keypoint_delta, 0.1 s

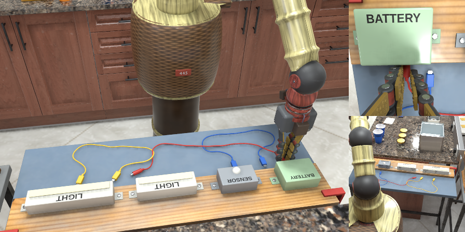R 315 730 676, 0 100 1, -99 0 -17, 10. Base. Camera 777, 0 65 76, 100 0 0

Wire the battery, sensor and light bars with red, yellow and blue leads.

R500499501513501500487500495 B500500500
